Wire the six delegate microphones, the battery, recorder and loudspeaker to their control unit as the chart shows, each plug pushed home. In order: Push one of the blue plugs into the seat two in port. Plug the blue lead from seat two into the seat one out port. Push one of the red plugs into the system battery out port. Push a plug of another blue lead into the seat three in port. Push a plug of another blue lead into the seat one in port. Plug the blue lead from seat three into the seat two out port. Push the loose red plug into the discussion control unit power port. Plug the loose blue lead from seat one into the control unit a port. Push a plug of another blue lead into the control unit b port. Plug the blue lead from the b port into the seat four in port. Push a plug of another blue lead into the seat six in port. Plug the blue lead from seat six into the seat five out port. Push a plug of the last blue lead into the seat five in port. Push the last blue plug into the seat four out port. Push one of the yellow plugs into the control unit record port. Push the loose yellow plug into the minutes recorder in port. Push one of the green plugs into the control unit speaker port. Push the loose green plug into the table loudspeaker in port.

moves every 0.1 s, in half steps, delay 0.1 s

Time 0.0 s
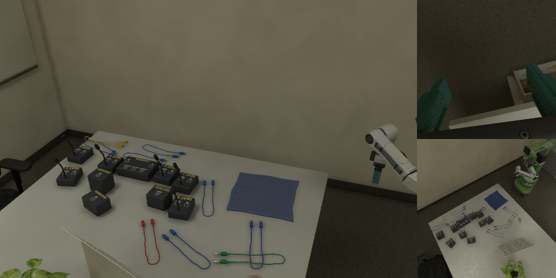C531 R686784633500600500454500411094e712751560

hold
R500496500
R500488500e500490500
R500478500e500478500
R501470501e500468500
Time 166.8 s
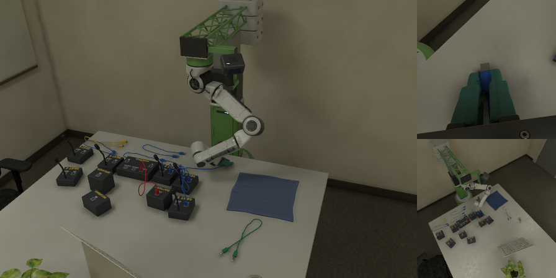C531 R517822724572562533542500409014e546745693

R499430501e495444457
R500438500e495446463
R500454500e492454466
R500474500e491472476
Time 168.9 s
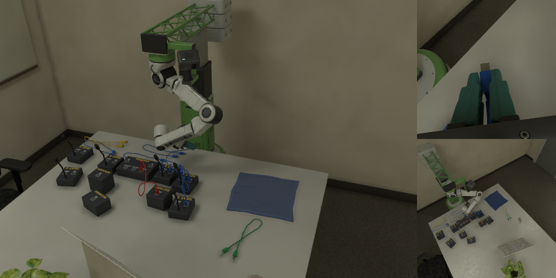C531 R463805745572562533542500409014e490730702

B500443499
B500449500
B500456499
B500463499
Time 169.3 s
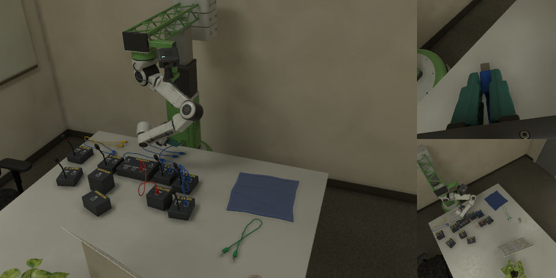C531 R440805754572561533541500409014e466730711

B500471500
B500480500
B500489500
hold
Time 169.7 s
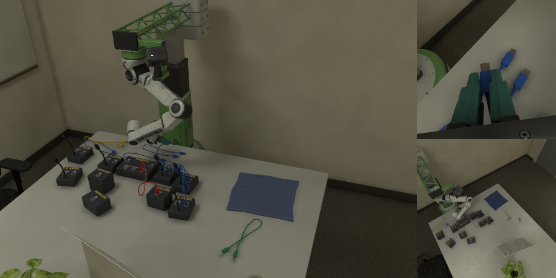C531 R428805759572561532541500409014e454730716

hold
hold
hold
R497496491489492497500
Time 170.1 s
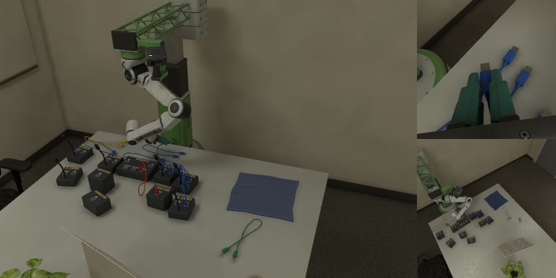C531 R426805759572562533541500409014e453730716

R492494483476484495500
R487492471463476493500
R485492464455472490500e489480483
R485490461451470489500e485476476
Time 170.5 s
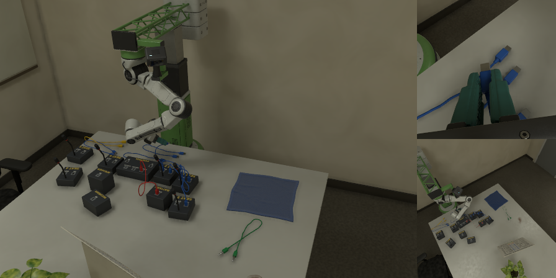C531 R425804755570565529553480417014e454729717

R485490461451470492500e490484487
R485490461451470495500e490478484
R485490461451470495500e489478483
R485492461451468495500e492484488
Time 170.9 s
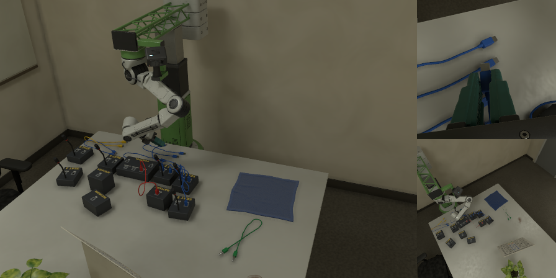C531 R421802747569570520566451444014e452724713

R485492461452466496500e486478483
R485490461453466497500e489478486
R483492461452466499500e490482487
R485492461452466499500e488478484
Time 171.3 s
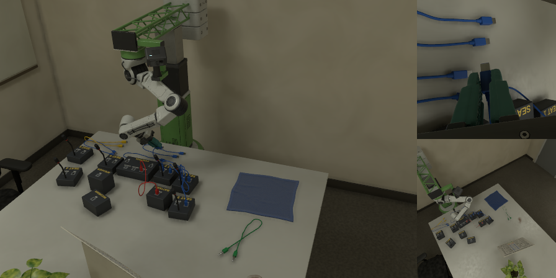C531 R418800738567574511574435482014e449720710

R485492461453466500500e493484490
R485492461453466503500e501496501
R485494461453466503500e508504506
R485494461455464505500e500496500
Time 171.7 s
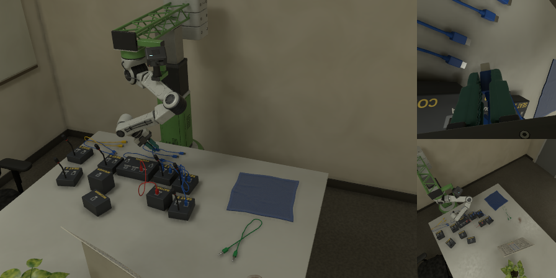C531 R415799730564577502574437524014e448717708

R485494461453464506500e499496499
R483496461455464507500e499504501
R484496463455464507500e499502499
R485498461454464510500e499504501
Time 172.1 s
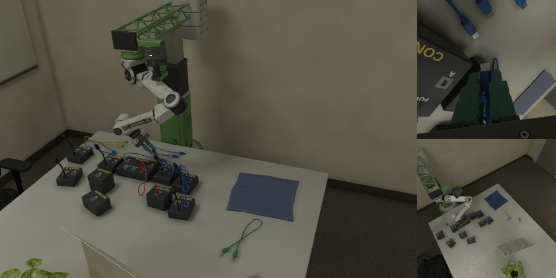C531 R412798723562578494566452557014e449717708

R484500460454466510500
R484504460456464512500
R484508463457464513500
R489516471466472510500
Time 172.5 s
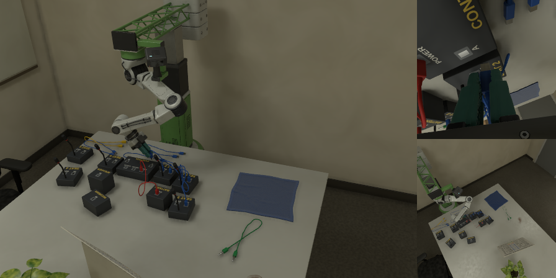C531 R408798713559579483547484587014e449720709

R492520480476482506500
R495514489487490504500
hold
hold
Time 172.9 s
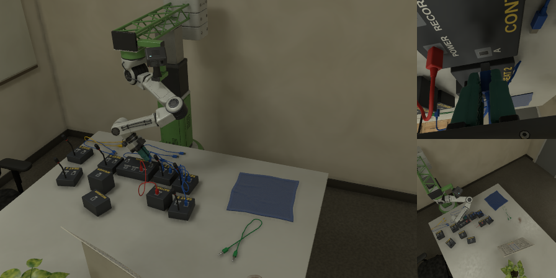C531 R407802709557579478536500593014e450726711

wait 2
R500510503
R500518503
R501518501499500499500e492506497
R500514500
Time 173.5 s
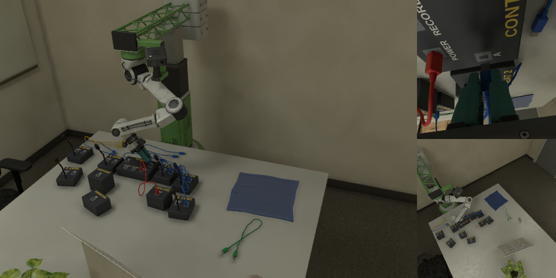C531 R407804710557579478536500593014e450727712

R500512500
R500512500
hold
hold
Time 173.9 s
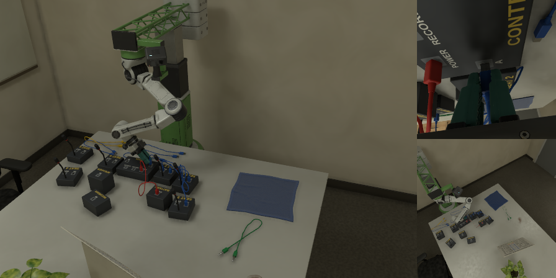C531 R407806710558578477536500593014e448728711

R501502501
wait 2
R501508501
R501516501
R501520501
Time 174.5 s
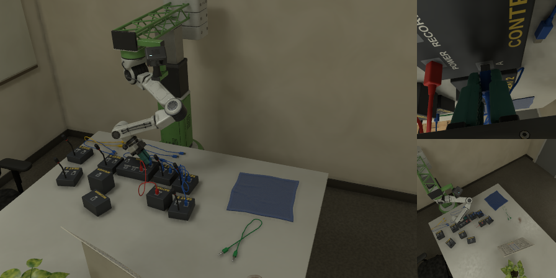C531 R407807710558578477536501593014e448729711

R501520501
hold
hold
R501506501
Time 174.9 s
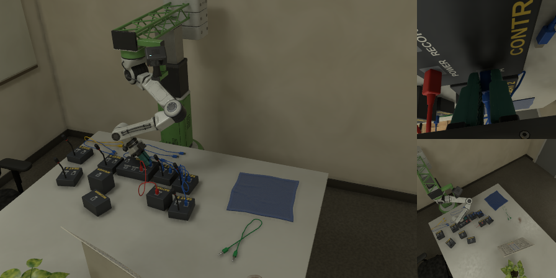C531 R407809710559578477536501593014e448730711

R500502503503500503520
hold
hold
hold
hold
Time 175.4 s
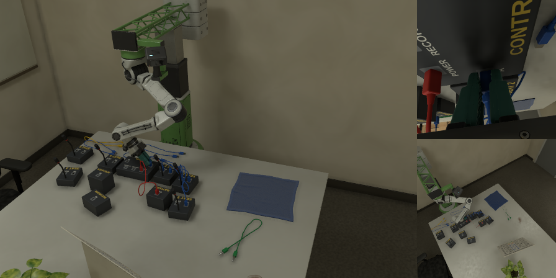C531 R407809710558578477536500593014e448730712

hold
R500498500
hold
R497496500
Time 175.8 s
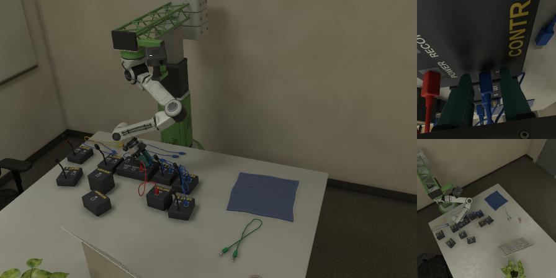C531 R407810710558579478536500593034e448730712

R491484503
R481470507
R474454511e481492483
R469442513e472486474
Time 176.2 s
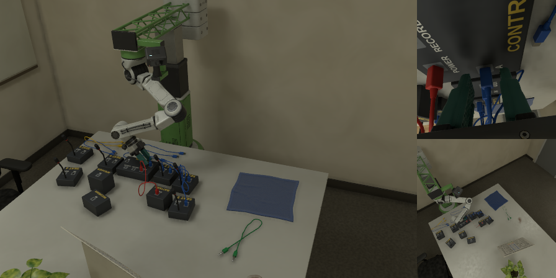C531 R405806711557579478536500593034e447730711

R469424513e463454458
R473414509e459432454
R486440505e474446470
R494478503
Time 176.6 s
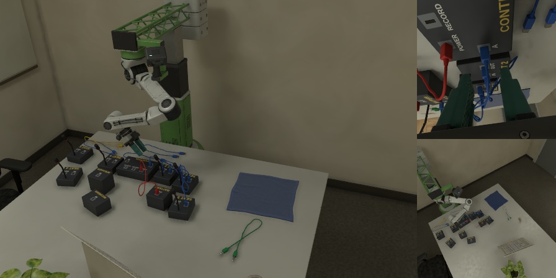C531 R398791713557579477536500593034e441721703

hold
hold
hold
R501500501 B498503500
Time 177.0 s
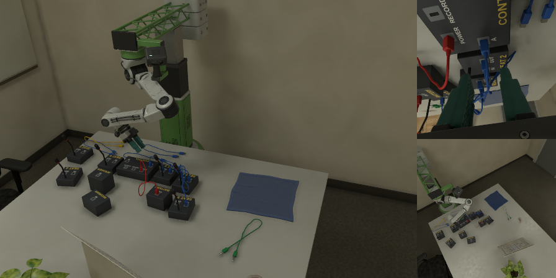C531 R398788713557579478536500593034e439719702

B496510501
B493518501
B490525501
B488531501
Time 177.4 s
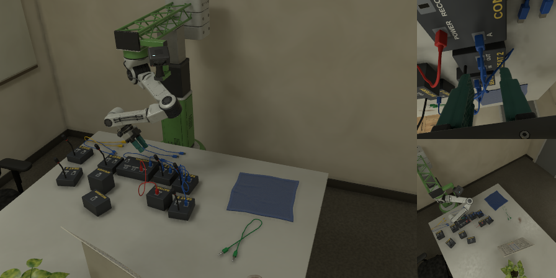C531 R403788713558579478536500593034e445719702

B486536502
B484540502
B483542502
B483543502
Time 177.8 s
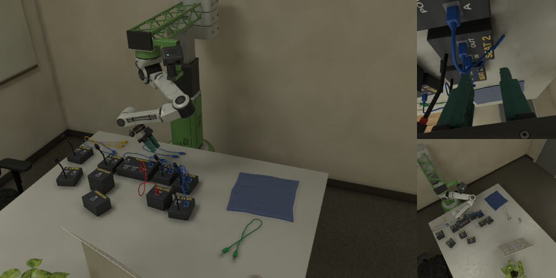C531 R418788713558579478536500593034e462719702

B483543502
B483541502
B485538502
B487533502
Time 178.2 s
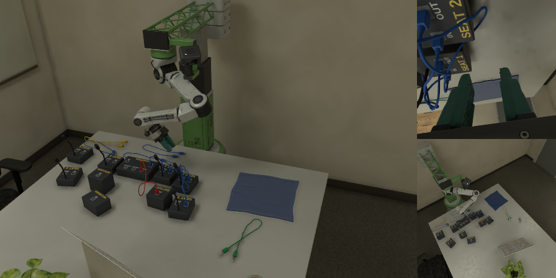C531 R442788714558579478535500594034e483719703

B489528502
B492521501
B495514501
hold
